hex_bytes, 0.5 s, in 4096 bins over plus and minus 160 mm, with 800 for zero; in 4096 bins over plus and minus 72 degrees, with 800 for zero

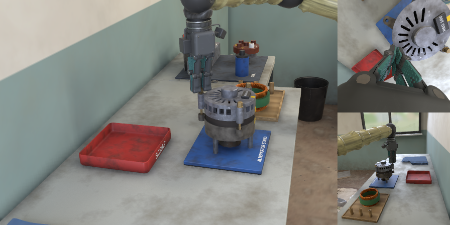R 60 373 986, 0 100 0, 32 0 -95, 3. Camera 1318, -3 41 91, 100 6 0

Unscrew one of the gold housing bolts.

7FD7FD8078007FF81FD24
